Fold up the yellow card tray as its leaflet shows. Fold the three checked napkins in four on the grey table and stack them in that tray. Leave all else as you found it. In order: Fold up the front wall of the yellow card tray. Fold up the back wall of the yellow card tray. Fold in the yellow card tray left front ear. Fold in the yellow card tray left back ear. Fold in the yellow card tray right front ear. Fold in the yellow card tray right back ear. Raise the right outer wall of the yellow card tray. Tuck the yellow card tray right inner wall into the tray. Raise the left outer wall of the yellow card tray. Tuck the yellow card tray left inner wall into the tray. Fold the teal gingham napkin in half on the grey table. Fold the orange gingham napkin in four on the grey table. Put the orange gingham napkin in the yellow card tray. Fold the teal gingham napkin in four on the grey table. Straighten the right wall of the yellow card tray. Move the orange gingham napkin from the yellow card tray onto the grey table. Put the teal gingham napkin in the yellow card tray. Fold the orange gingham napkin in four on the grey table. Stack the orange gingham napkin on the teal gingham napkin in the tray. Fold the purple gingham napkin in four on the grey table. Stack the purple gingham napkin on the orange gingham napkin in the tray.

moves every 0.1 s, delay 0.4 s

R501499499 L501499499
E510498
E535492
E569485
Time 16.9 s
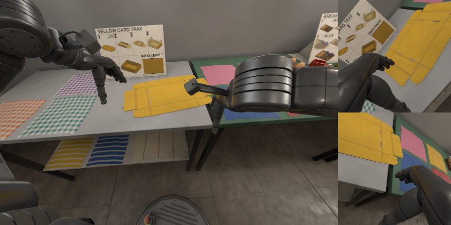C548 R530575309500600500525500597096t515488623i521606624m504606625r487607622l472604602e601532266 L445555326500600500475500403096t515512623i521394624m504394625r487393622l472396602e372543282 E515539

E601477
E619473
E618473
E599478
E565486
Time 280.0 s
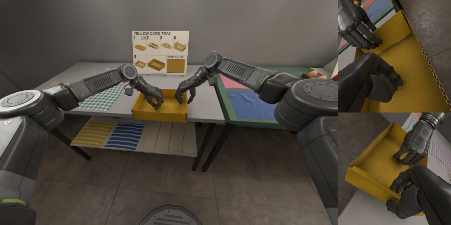C545 R513594361500600500400500510022t515530623i521566625m504567624r488566622l472565609e571543294 L475602360501600502400501492000t513451617i523457623m503452623r488449621l472447609e402551301 E506536

R504506500t500506498m500498500r500499500
R504505500t501507498i500494499m500498500r500497499 L497513498
Rt501507498r500496499
R504505500t501508498i500493498m500497499r500497499
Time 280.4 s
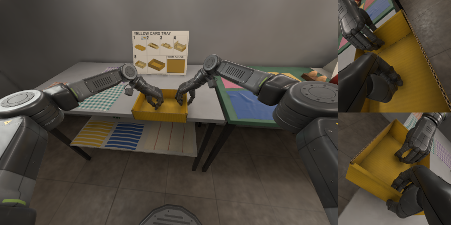C545 R514597361500600500400500510020t515531623i521565625m504566624r488565622l472564609e571544294 L475602360501600502400501492000t513451617i523457623m503451623r488449621l472447609e402551301 E506536

Rt501509497i500492498
Rt501510497m500497499r500497499
Rt501511497 Lt496508502
R504502500t501512496i499491498m500496499
R504500500t501513496
Rt501514496i499490498r501496499
Rt502516495i500488497m500495498 Lm499496503
Rt502517494m500494498l500499500
Rt502518494i500486496m500493498
Rt502519493
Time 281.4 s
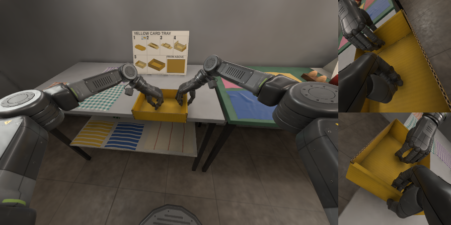C545 R514597361500600499400500510018t515533623i521565625m504566625r487564622l472563609e572545294 L475602360501600501400501492000t513452617i523457623m503451623r488449621l472447609e402551301 E506536

Rt502520493i499485496m500493498
Rt502522492i499485495r500495498
Lm500496503
Rt503523491i499484495m500492497
Rt503524490
Rt503526489i499483494m501491497
R504500500i499482494
Rt503527488m501491496
R504499500t503528487i500481493m500490496
R504498500t504529487
R504497500
Rt504530486i499480493
hold
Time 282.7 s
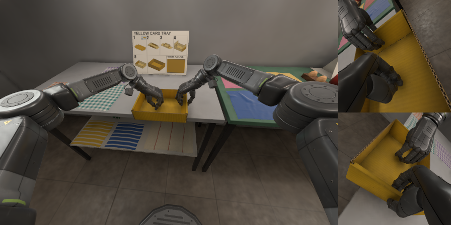C545 R514597361500600499400500509016t515533623i520564625m505565625r488564621l472562609e572545293 L475602360501600501400501492000t514452617i523457623m503451623r488449621l472447609e402551301 E506536

R503497500
hold
hold
hold
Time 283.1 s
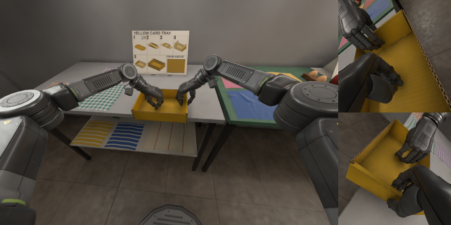C545 R514597361500600499400500509016t515534623i521564625m504565625r488564621l472562609e572544293 L475602359501600501400501492000t514452617i523457623m503451623r488449621l472447609e402551300 E506536

R504497500501501503500
R504496500501501505500
R504497500501501507500t504532485i499478492m501487495l500499500
R503497500501500507500t504531486l500497500e508503497
R504497500501500508500 Lm500497502
R503496500501500508500
R502497500501501508500r500496499l501497499
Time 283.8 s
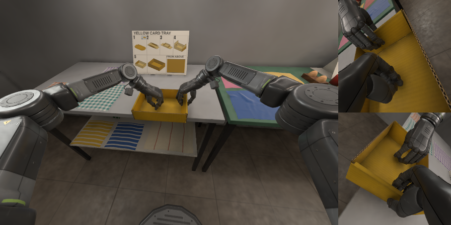C545 R514597361496600500401496510015t515534623i521564626m504565625r488564621l472562609e573545293 L475602359501600501400501492000t514452617i523457623m503451623r488449621l472447609e402551300 E506536

R501497501501501507500t504530486i501480493m500490496
R500496500501501505500
R499496500m500492497l501497499 Li504491504
Rt503529486r500499500
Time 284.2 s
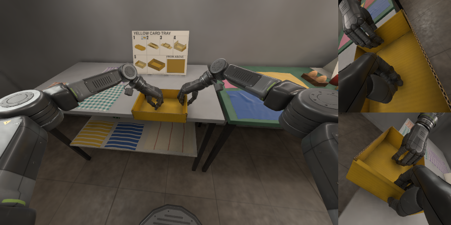C545 R514597361485599501402485509008t515537623i519560625m505561624r488561620l472560609e577548292 L475602359501600501400501492000t514452617i523457623m503452623r488449621l472447609e402551300 E506536

hold
Rm500493497
hold
hold
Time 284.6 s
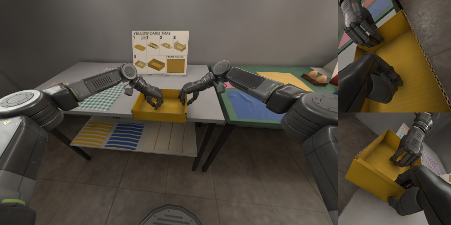C545 R515597361480598502403480510004t516538623i522557625m505558623r488559620l473560609e579550291 L475602359501600501400501492000t514452617i523457623m503452623r488449621l472447609e401551300 E506536

L497506498
L497499498
Rr500498500 L498487498
L500474498i503492503
L502465497500498499500
Rt502527486i497482492r500498500l499499500 L503466495500496499500t495514503i499498500m499498502e499482498
L505474494501491498500i498499500e493485495
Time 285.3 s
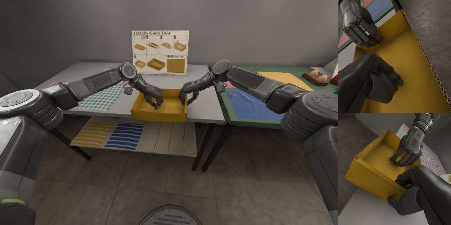C545 R514597361480598502403480510004t516538623i522556625m505557624r488559620l473560609e579550291 L474602359500600501400500492000t514452617i524456623m503451624r488449621l472447609e401551300 E506536

L507483493502486497500t499508502i498500500
Rr501497499l501499500 L508491491502484496500t501503502i499498501m501500500
L508492490502483496500t502501502i499498501
L508493490502483496500t503504502i499500500m501501500
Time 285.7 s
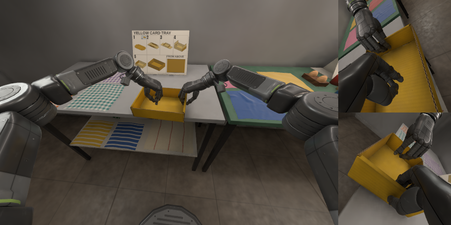C545 R514596361480598502403480510003t517539623i520558625m505557624r487558621l472558609e580549290 L475589358501600501401501489000t510462619i526449626m503449626r488449621l472447609e401546299 E506536

L509493490503483496500t504490498i498508497m501504498
Rt501526487i502481491 L510494490503483495500t505476491i497515494m501508496
L509493490502483495500t505467485i497518491m501509494e495484493
L509494489502483495500t504477489i497512493m501506496e496483493
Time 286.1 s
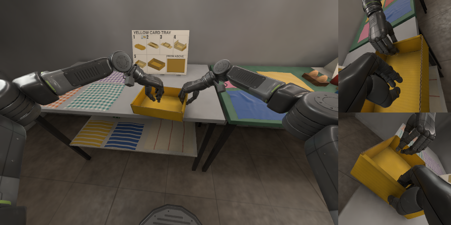C545 R514596360480598502403480510003t516540622i518558625m505557624r488556620l473557609e580549290 L478585355505600504405506470004t510467622i524448626m503449626r488449621l472447609e395541295 E506536

L509493489502483496500t503488495i497506497m500504498
L509494490502483496500t503497499i501503499m500502499
L508494491501485496500t502505502i502499501m500501500
L507495493501488497500t501511503i501496502m500499501
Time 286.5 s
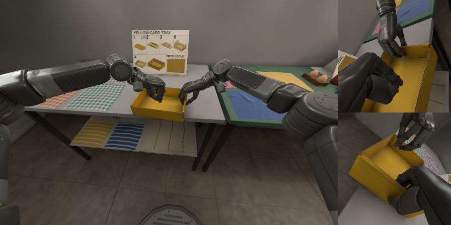C545 R514596360480598502403480510003t517540623i523558625m505557624r488557621l473557609e580549290 L482583351510599509417514446000t513456619i522456624m504452624r488449621l472447609e392537292 E506536

L505496495501491498500
L503497497501495499500t500507501
L501499497500498499500t501489496i499505498m500503498
Lt504474490i498513494m501507496
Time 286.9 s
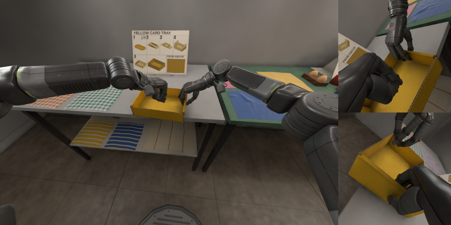C545 R514596361480598502403480510003t517539623i523558625m505557624r488557621l473558609e580549290 L485581348513598515431520430000t513458620i522453625m504451625r488449621l472447609e391531290 E506536

Rt499526487r500497499l501499500 Lt505470486i498515492m501508495
Lt504481491i500510494m501505497
Lt508482492i504505498m501503498
Lt524479491i504484505m499490504r499494503l500499501
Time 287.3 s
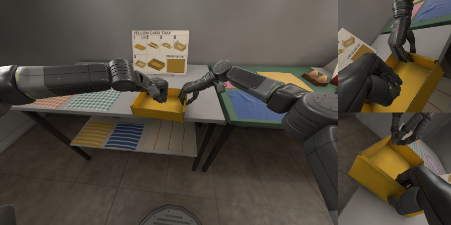C545 R514596361480598502403480510003t517539623i523558625m505557624r488557621l473558609e580549290 L486580347514598516436521426000t513461620i521454624m503452624r488449621l472447609e391531290 E506536

Lt538470483i505450503m498452509r496471506l496491502
Lt541463472i508422485m499414494r495434497l487465499
Lt526462465i506426469m501416479r496424481l485445486
Lt508468467i503453470m503443469r499442475l491446477
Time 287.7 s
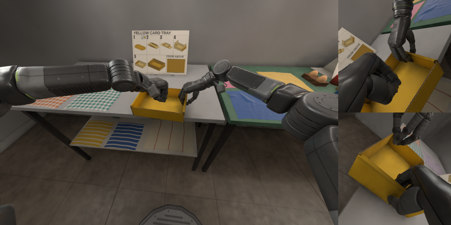C545 R514596361480598502403480510003t517539623i523558625m505557624r488557621l474557609e580549290 L486580347514598516436521426000t512457619i519452624m503451624r488449621l472447609e391531290 E506536

Rt499525488r500496498l501499499 Lt501480479i499482484r500469478l497467480
Lt499492492i497500500m501492492l500488490
Lt501505505i492523519m500521514r500504503l500498498
Rt498525488l501500500 Lt495521513i489555529m500572520r502545520l503521513
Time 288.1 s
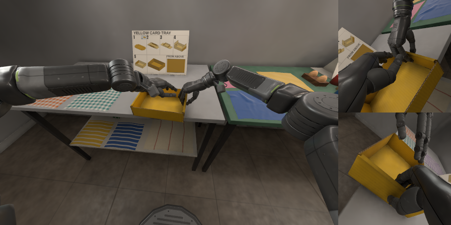C545 R514596361480598502403480510003t517539623i523558625m505557624r488557621l474557609e580549290 L486580347514598516436521426033t559413588i529368609m502362618r482376615l458403604e391531290 E506536

Lt484535513i492579521m501600486r506589503l512557511
Lt471543503i496565508m502580457r507588464l519575481
Lt471536494m501537456r505554449l515556461
Lt482521493m501508476l510522464
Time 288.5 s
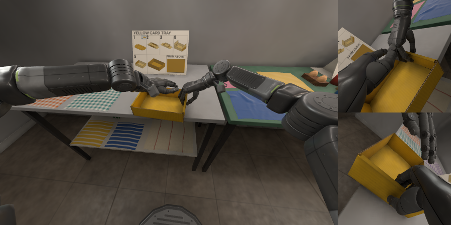C545 R514596361480598502403480510003t517539623i523558625m505557624r488556620l475557608e580549290 L486580347514598516436521426021t558403578i523372612m504361615r483362605l457382590e391531290 E506536

Lt492509496i500503499
Rl499500500 Lt497503499i500503499m500500495r500500494l501500494
L504499499501498500500t497503499i501505498m500500498l501499496
R500500499 L508498499501495500500i501504499
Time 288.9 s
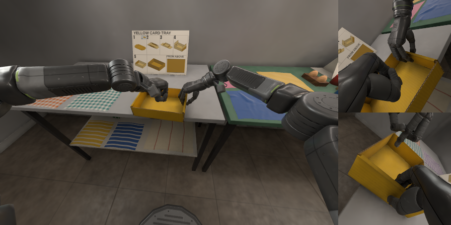C545 R514596361480598502403480510004t517539623i523558625m505557624r488556620l475558609e580549290 L486580347514598516436521426000t528449584i516445627m505456581r490459575l476461571e391531290 E506536

Ri497481491m500493496r501496498l498501500 L515497498502492499500i501504499l500500498
R501501499 L522495498503489499500i500503499e522492512
R501500498 L527495498504486499500i500501500e529491515
R501501498 L529494498504484498500e534492517
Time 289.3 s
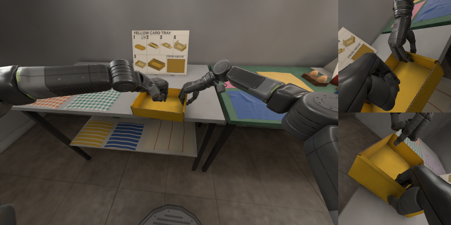C545 R514596361480598502403480510004t517539623i523558625m505557624r488556620l474558609e580549290 L487580347514598517437522425000t522455581i517450625m506456575r490460566l478461561e392531290 E506536

L530495497504483498500e538495517
L531494498505483498500e542494517
L528498498504485498500e541497513
L523506498503489498500
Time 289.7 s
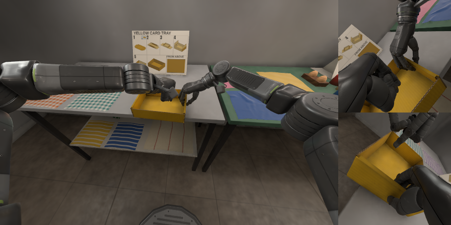C545 R514597361480598502403480510004t517539623i524557625m505557623r488557620l472559609e580550290 L494579347512597522448525418000t521456580i517453624m506456575r490460566l478462560e400528295 E506536

L516513499502494499500
L509515500
Ri495480491m500493497 L504511499
hold
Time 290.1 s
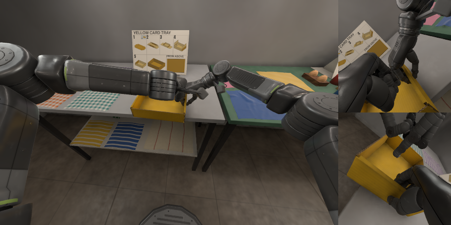C545 R514597360480598502403480510004t517539623i525557625m505557623r488557620l472559609e579550290 L505577347510595529468531410000t521456580i517452625m506456575r490460566l478462560e415526301 E506536

L500500499
hold
Rt499526488i494479490r500495497
hold
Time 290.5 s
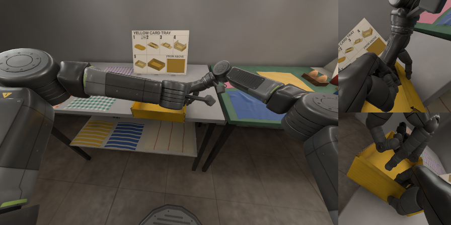C545 R514597361480598502403480510004t517539623i525557625m505557623r488557620l472559609e579550290 L510583347509594532473533409000t521456580i517452625m506456575r490460566l478462560e421529303 E506536

Ri496480490 L500501499
Ri501483493r501496498 L500503499
L499504499
L499503499
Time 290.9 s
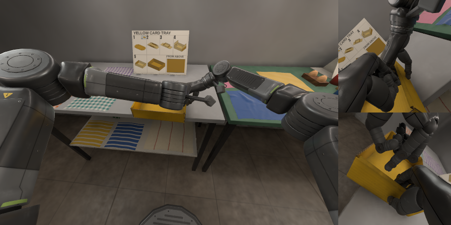C545 R514597361480598502403480510004t515539623i521557625m505557624r488557620l472559609e579550290 L510583347509594532473533409000t521456580i517452625m506456575r490460566l478462560e421529303 E506536

L499502499
Rt503525489i500481492r500497499 L500502499
L500502499
L500503499
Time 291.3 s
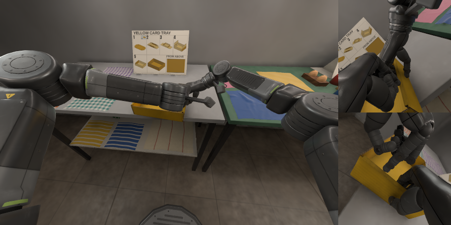C545 R514597361480598502403480510004t514539623i519558625m505557624r489556619l472559609e579550290 L510584347509595531473533409000t521456580i517452625m506456575r490460566l478462560e422530304 E506536

R499500499i502483493 L500503499
L500503499
L499504499
R500499499 L500499499
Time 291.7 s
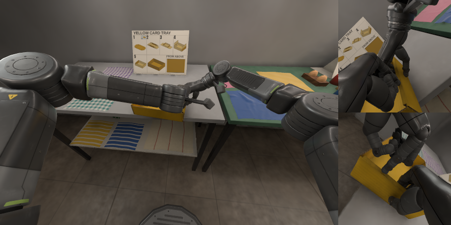C545 R514597361480598502403480510004t514539623i517558625m505557624r488556619l472559609e579550290 L510586347509594532473533409000t521456580i517452625m506456575r490460566l478462560e422531304 E506536

hold
L500499500
Rt504525488i502482492
L499499499
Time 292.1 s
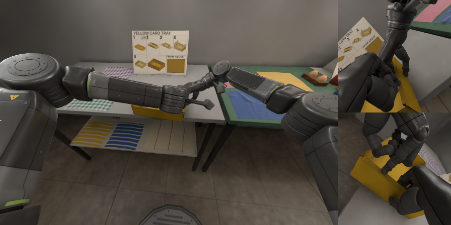C545 R515597361480598502403480510004t514539623i518558625m505557624r488556619l472559609e579550291 L510586347509594532473533410000t521456580i517452625m506456575r490460566l478462560e422531304 E506536

hold
L499500499
L499503499
L499506499i499499500
L499508499
L499509499i499500500
L499510499i500501500
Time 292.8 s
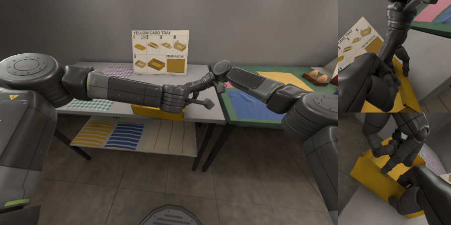C545 R515597361480598502403480510004t514539623i519558625m505557624r488556620l472559609e579550290 L510586347509594532473533409000t521456580i517452624m506456575r490460566l478462560e422531304 E506536

hold
Li500499500
L499511500
hold
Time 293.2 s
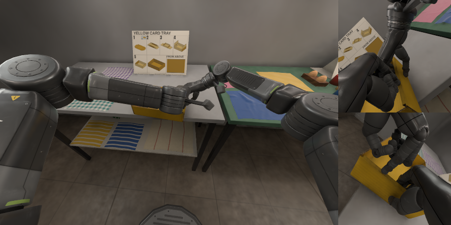C545 R515597361480598502403480510004t514539623i519558625m505558624r488557620l472559609e579550291 L510586348509594533473534410000t521456580i517452624m506456575r490460566l478462560e422532305 E506536

L499510499i500499500
hold
hold
Rt504521491 L499503499
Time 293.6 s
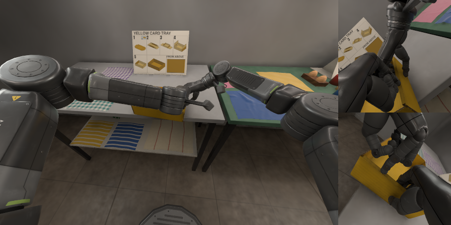C545 R515597361480598502403480510004t514539623i519558625m505558624r488557620l472559609e579550291 L510586348509594533473534410000t521456580i517453624m506456575r490460566l478462560e422532305 E506536

Rt503517493i501485493m500495497r500498499 L499495499
Rt503514495i501486495m500496498 L498483499i499498501
Rt502513495i500488495 L495472497i499498501
Rt502511496m500497498r500499499 L485471493498501500500e482481490
Rt501510496i499489495 L474477490496502501500i500499500e472485488
Ri500489496 L465484488494503502500e466492485
